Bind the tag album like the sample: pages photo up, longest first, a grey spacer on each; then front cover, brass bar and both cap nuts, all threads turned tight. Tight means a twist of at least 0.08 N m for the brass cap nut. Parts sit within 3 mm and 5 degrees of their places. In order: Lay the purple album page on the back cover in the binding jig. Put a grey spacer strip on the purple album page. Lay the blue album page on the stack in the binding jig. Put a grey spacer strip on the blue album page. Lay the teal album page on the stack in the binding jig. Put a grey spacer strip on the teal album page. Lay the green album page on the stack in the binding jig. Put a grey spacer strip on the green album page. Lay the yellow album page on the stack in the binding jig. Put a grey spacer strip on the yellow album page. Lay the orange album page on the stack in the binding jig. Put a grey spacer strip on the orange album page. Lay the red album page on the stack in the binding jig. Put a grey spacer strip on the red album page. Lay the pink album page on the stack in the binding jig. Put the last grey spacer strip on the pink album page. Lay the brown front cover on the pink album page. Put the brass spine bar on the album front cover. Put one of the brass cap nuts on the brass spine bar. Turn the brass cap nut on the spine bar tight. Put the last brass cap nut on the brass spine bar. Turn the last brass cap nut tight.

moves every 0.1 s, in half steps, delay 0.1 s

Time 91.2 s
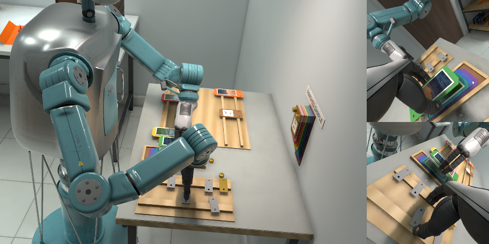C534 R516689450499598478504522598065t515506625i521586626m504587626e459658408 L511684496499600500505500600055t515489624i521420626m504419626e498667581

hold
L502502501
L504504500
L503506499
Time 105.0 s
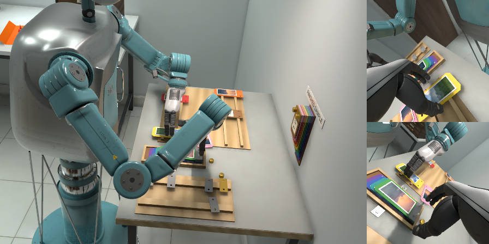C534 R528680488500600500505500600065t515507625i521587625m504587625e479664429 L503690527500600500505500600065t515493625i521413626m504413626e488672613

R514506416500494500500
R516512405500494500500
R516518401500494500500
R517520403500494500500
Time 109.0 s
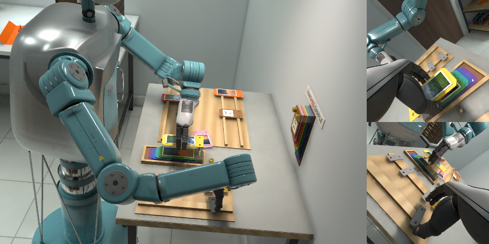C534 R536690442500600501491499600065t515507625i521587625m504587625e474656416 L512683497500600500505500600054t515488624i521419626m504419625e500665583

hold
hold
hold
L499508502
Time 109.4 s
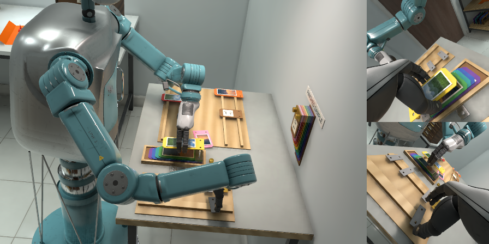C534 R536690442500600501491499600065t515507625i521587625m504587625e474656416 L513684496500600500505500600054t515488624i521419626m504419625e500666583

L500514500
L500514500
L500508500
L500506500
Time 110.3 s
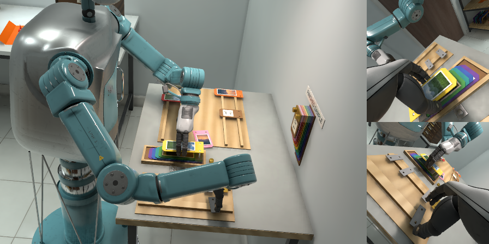C534 R536690442500600501491499600065t515507625i521587625m504587625e474656416 L513688496500600500505500600054t515488624i521419626m504419625e498667583

L500510500
L500516500
L500518500500502500500
L500518500
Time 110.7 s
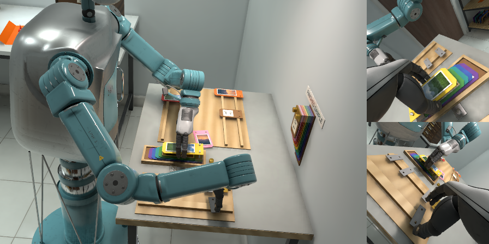C534 R536690442500600501491499600065t515507625i521587625m504587625e474656416 L513690496500600500506500600054t515488624i521419626m504419625e498668584

L502518501
L502516501
L500512500t500497500
Lt500499500i500501500m500501500
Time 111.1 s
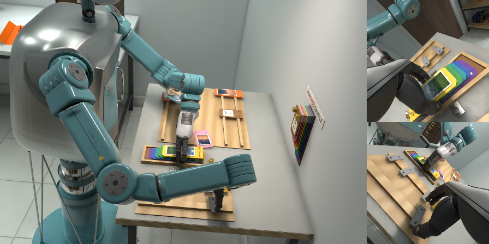C534 R536690442500600501491499600065t515507625i521587625m504587625e474656416 L513693496500600500506500600055t515488624i521419626m504419625e497669584

Lt500501500i500499500m500499500
L500504500t500501500i500498500
Lt500502500i500497500m500498500
Lt500502500i500497500m500497500
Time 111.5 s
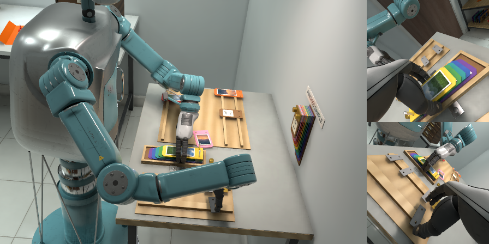C534 R536690442500600501491499600065t515507625i521587625m504587625e474656416 L513694496500600500506500600057t515490624i521417626m504418625e496670584

Lt500504500i500496500m500496500
hold
Lt500502500
Lm500499500
L500496500
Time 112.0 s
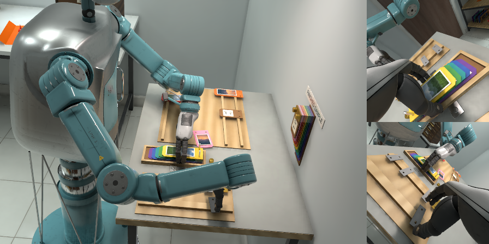C534 R536690442500600501491499600065t515507625i521587625m504587625e474656416 L513694496500600500506500600065t515493624i521413626m504414625e496670584

L500480500
L500462500
L501442503
L505432512
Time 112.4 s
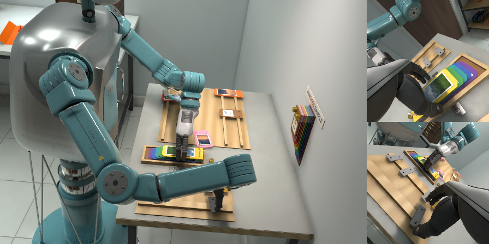C534 R536690442500600501491499600065t515507625i521587625m504587625e474656416 L513690496500600500506500600065t515494624i521413626m504413625e498668584

L519452543
L535480578
L544496595
L543502597
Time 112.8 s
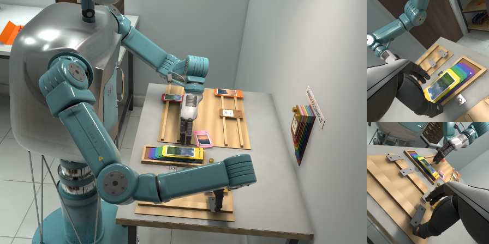C534 R536690442500600501491499600065t515507625i521587625m504587625e474656416 L517680505500600499506501600065t515494624i521413626m504413625e501664590

L544506595
L544508595
L544510595
L544510595
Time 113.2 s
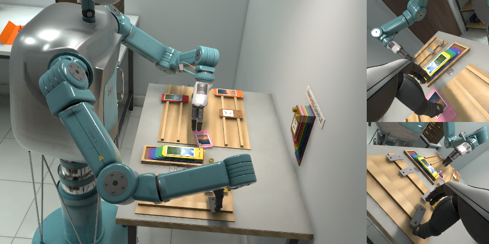C534 R536690442500600501491499600065t515507625i521587625m504587625e474656416 L526681526500600499506501600065t515494624i521413626m504413625e499663606

L544508595
L544508595
L544508595
L544508595
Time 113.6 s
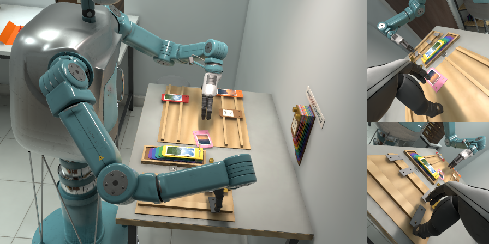C534 R536690442500600501491499600065t515507625i521587625m504587625e474656416 L536683547500600499506501600065t515494624i521413626m504413625e495661618

L544508595
L544508595
L544508595500498500500
L544510595
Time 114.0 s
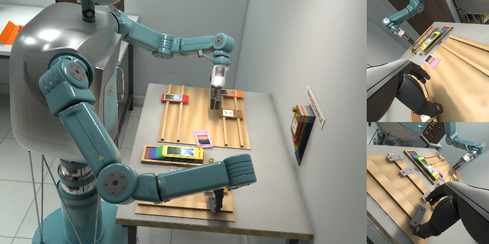C534 R536690442500600501491499600065t515507625i521587625m504587625e474656416 L545685568500600499506501600065t515494624i521413626m504413625e492657626

L544508595
L544508595
L542508591
L540508586503498499500
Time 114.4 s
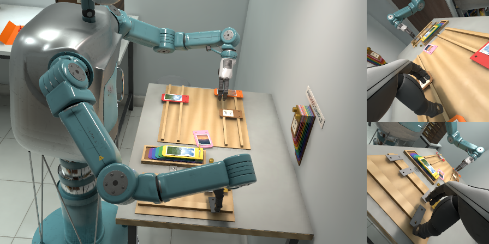C534 R536690442500600501491499600065t515507625i521587625m504587625e474656416 L555686588499600499506501600065t515494624i521413626m504413625e493652629

L534508573
L525508556
L516512532
L508516514
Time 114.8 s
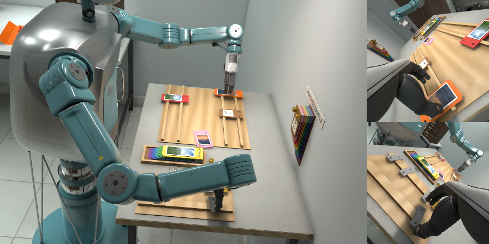C534 R536690442500600501491499600065t515507625i521587625m504587625e474656416 L562688604499600499505501600065t515494624i521413626m504413625e497647628

L501512505
hold
hold
hold
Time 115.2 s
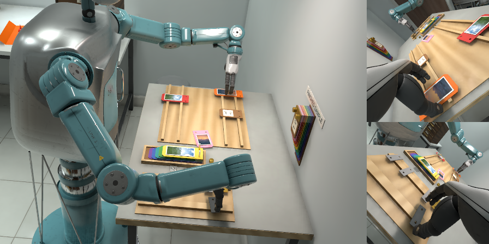C534 R536690442500600501491499600065t515507625i521587625m504587625e474656416 L563690606500600500505500600065t515494624i521413626m504413625e498646627

R500518500
R499532502500502500500
R499532502
R500522500
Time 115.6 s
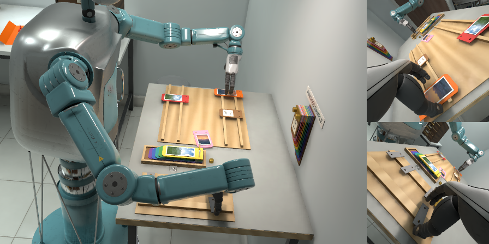C534 R536694442500600501492499600065t515507625i521587625m504587625e473657416 L563690606500600500505500600065t515494624i521413626m504413625e498646627

R500512500
hold
hold
Rt500505500i500495500m500495500
hold
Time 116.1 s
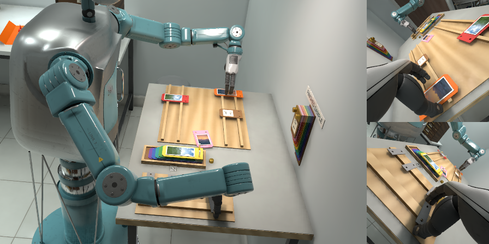C534 R536696442500600501492499600065t515507625i521587625m504587625e473658416 L563690606500600500505500600065t515494624i521413626m504413625e498646627

Ri500495500m500495500
Rt500504500i500496500m500496500
Rt500503500i500498500m500499500
hold
R500494500t500504500i500498500
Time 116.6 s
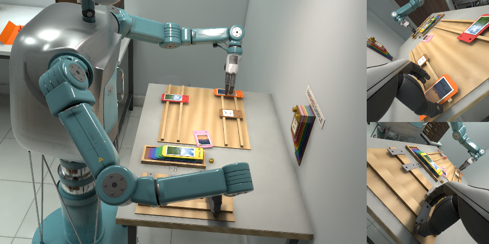C534 R536696442500600501492499600056t515511625i521581625m504582625e473658416 L563690606500600500505500600065t515494624i521413626m504413625e498646627

R500482500m500499500
R498470508500502500500
R497464526500504500500
R493464552500504500500
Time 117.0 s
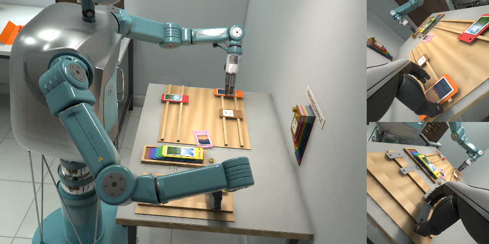C534 R536692444500600501493499600055t515511625i521581625m504582625e473658416 L563690606500600500505500600065t515494624i521413626m504413625e498646627

R489470579500506500500
R484474595500506500500
R483476601502504501500
R484478602502506501500
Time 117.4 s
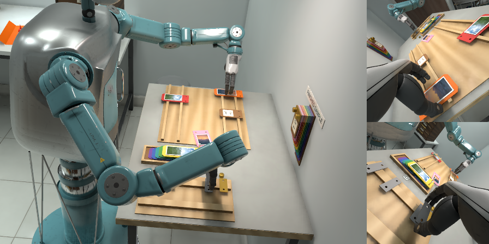C534 R533685461500600500497500600055t515511625i521581625m504582625e474660418 L563690606500600500505500600065t515494624i521413626m504413625e498646627

R484482602
R484486599500504500500
R486492596502506501500
R488498583502506501500
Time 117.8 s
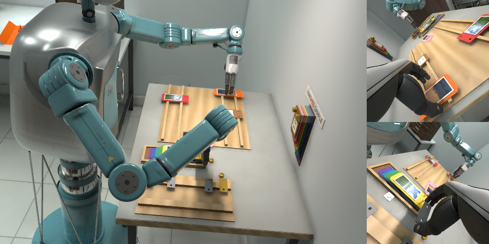C534 R530682483500600500500500600055t515511625i521581625m504582625e478663425 L563690606500600500505500600065t515494624i521413626m504413625e498646627

R488504567503506499500
R493510544501504498500
R496516523500502500500
R499514506
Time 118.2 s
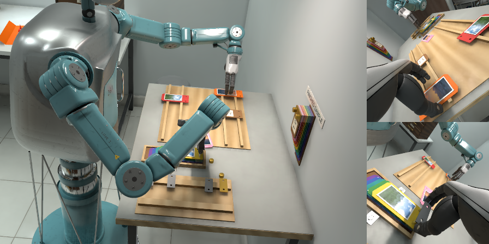C534 R528683496500600501504499600055t515511625i521581625m504582625e480666432 L563690606500600500505500600065t515494624i521413626m504413625e498646627

hold
hold
hold
R501502498
R501504498
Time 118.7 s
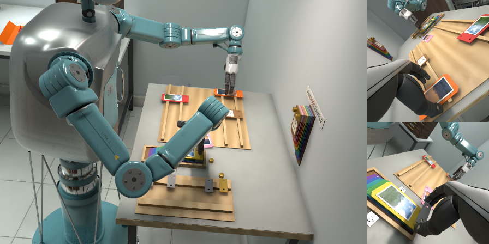C534 R527684496500600501504499600055t515511625i521581625m504582625e480667432 L563690606500600500505500600065t515494624i521413626m504413625e498646627

R501506498
R500506500
R500506500
R500506500
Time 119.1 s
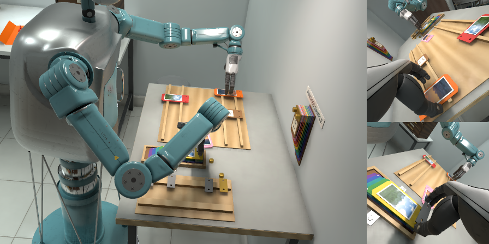C534 R528685496500600501504499600055t515511625i521581625m504582625e479667432 L563690606500600500505500600065t515494624i521413626m504413625e498646627

hold
hold
hold
R500496500
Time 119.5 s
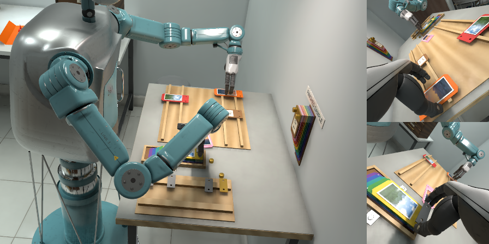C534 R528686496500600501504499600055t515511625i521582625m504582625e479668432 L563690606500600500505500600065t515494624i521413626m504413625e498646627

R500492500
R500492500
R499498502
R499502502
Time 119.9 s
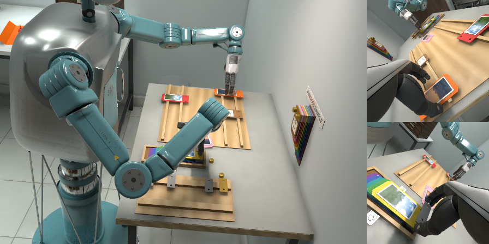C534 R528685496500600501504499600055t515511625i521581625m504582625e479667432 L563690606500600500505500600065t515494624i521413626m504413625e498646627

R500506500
R500506500
R500506500
hold
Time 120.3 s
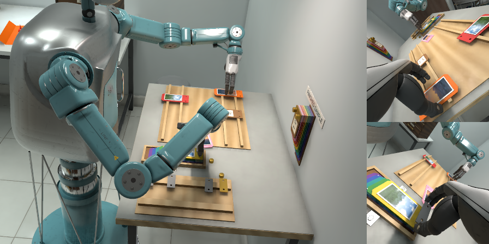C534 R528686496500600501504499600055t515511625i521581625m504582625e479668432 L563690606500600500505500600065t515494624i521413626m504413625e498646627

hold
R500502500
hold
Rt501504500
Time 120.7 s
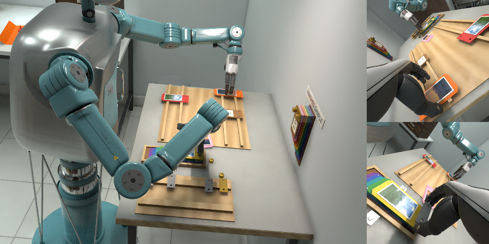C534 R528686496500600501504499600055t515511625i521581625m504582625e479668432 L563690606500600500505500600065t515494624i521413626m504413625e498646627

R500498500t501504500i500497500m500498500
R500496500501500503500i500497500
R500492500500500507500t500503500i500497500m500497500
R503490499500500512500
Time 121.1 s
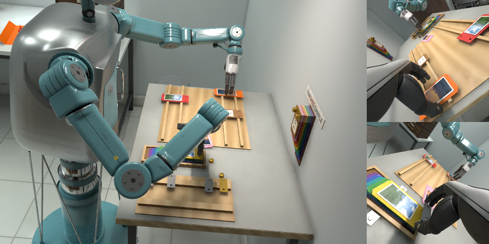C534 R527686496499600501504499600049t515515625i521579625m504580625e479668432 L563690606500600500505500600065t515494624i521413626m504413625e498646627

R503492499502500513500i500498500m500498500
R500496500502500513500
R500500500499500509500
R500502500500500504500t500501500
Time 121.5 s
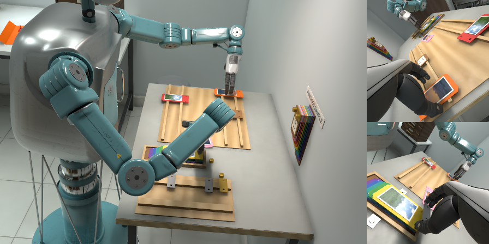C534 R527684496490599502504498600047t515516625i521577625m504578625e482666434 L563690606500600500505500600065t515494624i521413626m504413625e498646627

hold
hold
Rt500500499i500499500
hold
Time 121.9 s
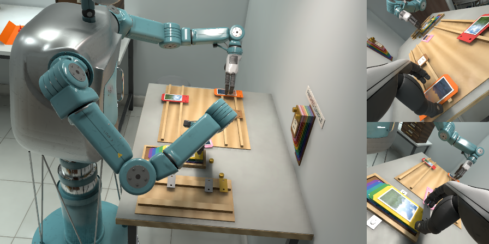C534 R527685496488599502504498600047t515516625i521577626m504578625e482666434 L563690606500600500505500600065t515494624i521413626m504413625e498646627

R501498498
R501494498
R500486500
R498480496499500490500
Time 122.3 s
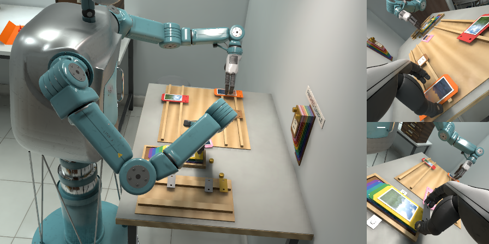C534 R527684495488599502504498600046t515516624i521577626m504578625e482666434 L563690606500600500505500600065t515494624i521413626m504413625e498646627

R494478490498500480500
R491482476496502475500
R487486467498502476500
R490494478499500486500
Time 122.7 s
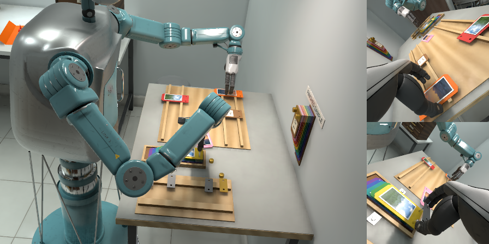C534 R527680493500600500505500600046t515516624i521577626m504578625e480665430 L563690606500600500505500600065t515494624i521413626m504413625e498646627

hold
R500500500
hold
R499500497
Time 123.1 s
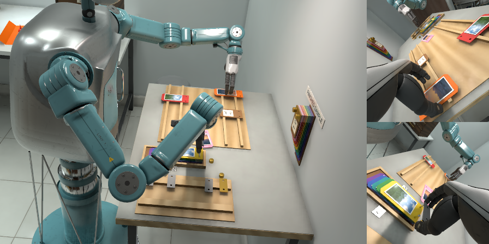C534 R526679490507600500505500600046t515516624i521577626m504578625e477665427 L563690606500600500505500600065t515494624i521413626m504413625e498646627

R497502485
R494504471
R488506453
R485508438
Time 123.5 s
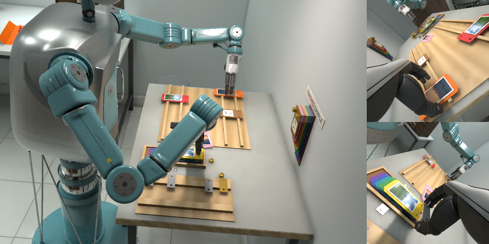C534 R525680487507600500505500600046t515516624i521577626m504578625e475665425 L563690606500600500505500600065t515494624i521413626m504413625e498646627

R481520426
R481532422
R482546432
R485554450e450508482
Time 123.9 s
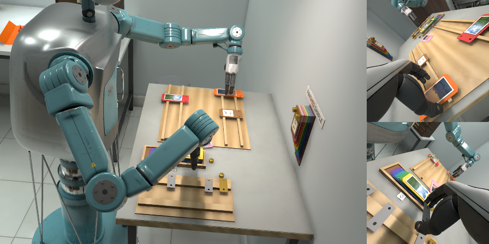C534 R521684472507600500505500600046t515516624i521577626m504578625e465664415 L563690606500600500505500600065t515494624i521413626m504413625e498646627

R493552473e465514496
R497544489 L500502500
R499530497
R500516500t500500501
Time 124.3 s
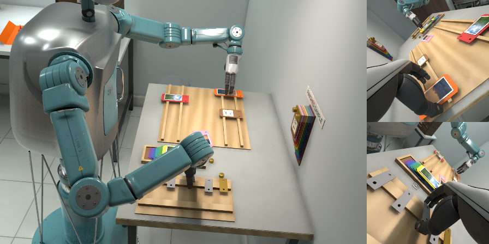C534 R519694465507600500505499600046t515516624i521577626m504578625e457666413 L563690606500600500505500600065t515494624i521413626m504413625e498646627

Rt500497501i500503500m500503500
Rt500493501i500508500m500508500
Rt500490500i500511500m500511500
Rt500491500i500509500
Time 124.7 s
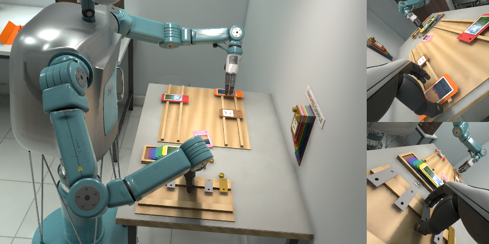C534 R519696465506600500505500600052t515513625i521580626m504580625e456667413 L563691606500600500505500600065t515494624i521413626m504413625e498646627

hold
hold
hold
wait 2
R503496499500500504500
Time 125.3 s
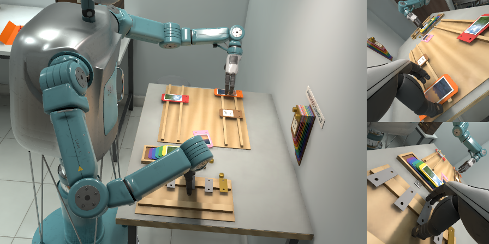C534 R519696465507600500505500600070t515504625i521589626m504589625e456667413 L563691606500600500505500600065t515494624i521413626m504413625e498646627

R503494499501500510500t500503500i500498500m500499500
R504498500501500510500t500501500i500499500m500498500
R504502500501500505500m500499500
R502502501501500503500t500503500i500498500m500498500
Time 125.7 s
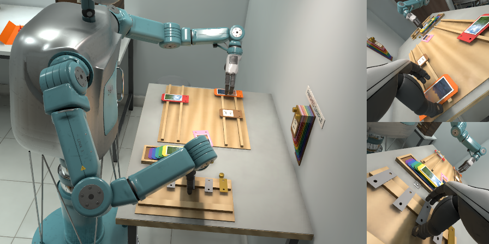C534 R520696465502600500505500600068t515505625i521588626m504588625e459666414 L563691606500600500505500600065t515494624i521413626m504413625e498646627

Rt500500499i499500500m500499500
Rt500503500i500498500
Rt500501500m500498500
Rt500505500i500496500m500495500
Ri500496500
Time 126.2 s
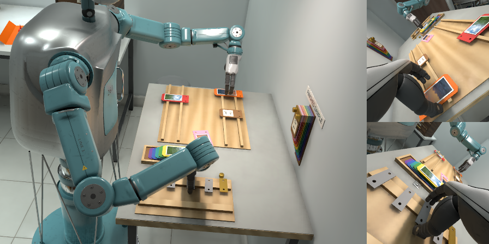C534 R520696465500600501505499600064t515507624i521586626m504586625e459666415 L563691606500600500505500600065t515494624i521413626m504413625e498646627

Rt500504500i500496500m500495500
Rt500504500i500496500
Ri500498500m500499500
Rt500504500
R500488500t500505500i500498500m500499500
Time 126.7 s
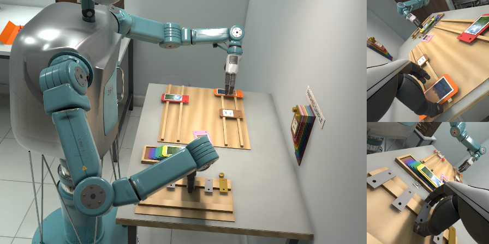C534 R520696465500600501505499600056t515511624i521582626m504581625e459666415 L563691606500600500505500600065t515494624i521413626m504413625e498646627

R501474503m500498500
R504460514
R509452533
R515452562
